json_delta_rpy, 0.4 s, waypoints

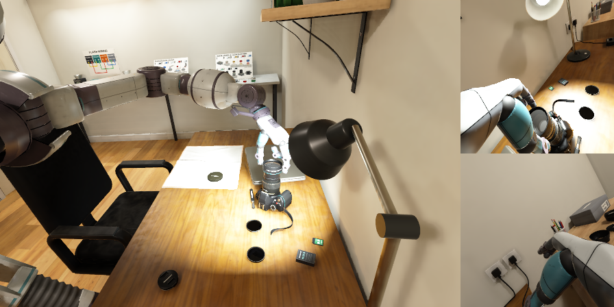R 460 -577 916, 88 32 -35, 39 -90 17, 119, tips 21 -14 152, 30 130 154, 6 130 155. L 775 242 904, -10 -7 -99, -67 74 2, 52, tips 21 -8 153, 21 -107 155, 9 -54 92. Base. Camera 571 -462 1348, 7 88 -47, 99 -13 -9

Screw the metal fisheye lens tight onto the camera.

{"right": {"position": {"x": 0.2, "y": -0.1, "z": 0.1}, "thumb": {"thumb_x": -0.1, "thumb_y": 0.0, "thumb_z": 0.0}, "index": {"index_x": 0.0, "index_y": -0.1, "index_z": 0.0}}, "left": {"position": {"x": 0.6, "y": 0.7, "z": 1.3}, "rotation": {"roll": 2.9, "pitch": 0.6, "yaw": 30.7}, "thumb": {"thumb_x": 0.1, "thumb_y": 0.1, "thumb_z": 0.0}, "index": {"index_x": 0.0, "index_y": -0.2, "index_z": 0.0}, "middle": {"middle_x": 0.0, "middle_y": 0.0, "middle_z": 0.1}}, "base": {"forward": -0.1, "left": -0.1, "turn_left": 0.0}}
